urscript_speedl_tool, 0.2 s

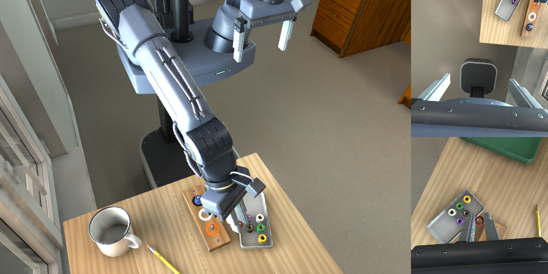R 84 620 310, 32 91 -25, -61 0 -79, 17. L 134 385 621, 0 100 0, -91 0 -41, 110. Camera 701, 1 74 67, 100 -2 0

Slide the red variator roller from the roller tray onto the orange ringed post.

speedl(in_tool([-0.134, 0.065, -0.057, 0.00, 0.00, 0.00]), a=5) # right
rq_move(255) # right
speedl(in_tool([-0.002, 0.000, -0.001, 0.00, 0.00, 0.00]), a=5) # left
rq_move(0) # left
